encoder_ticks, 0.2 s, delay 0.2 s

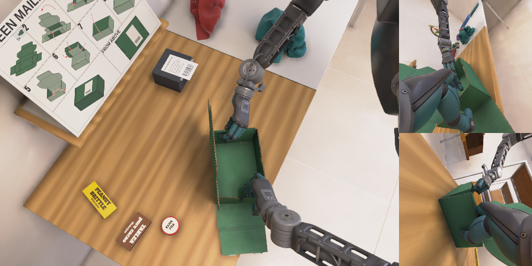R joints 21 28 -73 79 -57 18 33, 395 42 41, 56 43 -71, -39 89 23, 7, tips 17 46 122, 20 69 124, 4 69 124, -12 69 122. L joints -36 48 -14 109 86 -26 -102, 282 247 59, 39 -5 -92, -19 97 -13, 30, tips 16 -16 107, 16 -78 107, 6 -44 74, -10 -40 66. Torso joints 552. Base. Camera 346 551 1138, 11 -41 -91, -98 -18 -4
2292,2365,1219,2949,1401,2255,2423,7,17,46,122,20,69,124,4,69,124,-12,69,122,1641,2590,1886,3291,3029,1757,891,30,16,-16,107,16,-78,107,6,-44,74,-10,-40,66,552,0,0,2048

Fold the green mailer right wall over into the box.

2274,2353,1241,2929,1403,2270,2385,0,19,72,108,20,55,120,4,64,122,-12,67,121,1645,2580,1881,3277,3037,1759,873,30,16,-15,107,16,-78,107,7,-44,75,-10,-40,66,552,0,0,2048
